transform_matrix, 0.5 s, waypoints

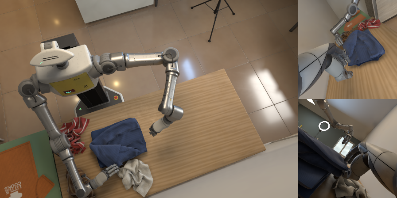R 653 57 897, -20 76 -62, -15 60 78, 35, tips 14 25 134, 25 75 135, 6 76 135, -11 76 131. L 517 408 1043, 1 -3 -100, -26 97 -3, 30, tips 15 -28 134, 25 -74 135, 6 -74 135, -11 -75 132. Base. Camera 773 262 2459, -31 11 -94, 33 94 0
right matrix: -0.967 -0.154 -0.202 0.653 -0.254 0.600 0.759 0.057 0.004 0.785 -0.620 0.897; gripper: 0.035; thumb: 0.014 0.025 0.134; index: 0.025 0.075 0.135; middle: 0.006 0.076 0.135; ring: -0.011 0.076 0.131
left matrix: -0.966 -0.258 0.006 0.517 -0.258 0.966 -0.026 0.408 0.001 -0.026 -1.000 1.043; gripper: 0.030; thumb: 0.015 -0.028 0.134; index: 0.025 -0.074 0.135; middle: 0.006 -0.074 0.135; ring: -0.011 -0.075 0.132
base: 0.000 0.000 0.000

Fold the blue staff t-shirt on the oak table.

right matrix: -0.967 -0.154 -0.203 0.651 -0.254 0.599 0.759 0.057 0.004 0.786 -0.618 0.900; gripper: 0.018; thumb: 0.016 0.034 0.134; index: 0.025 0.066 0.136; middle: 0.006 0.066 0.135; ring: -0.011 0.067 0.131
left matrix: -0.981 -0.195 0.023 0.534 -0.196 0.976 -0.098 0.397 -0.003 -0.101 -0.995 1.014; thumb: 0.015 -0.027 0.135; index: 0.025 -0.073 0.136
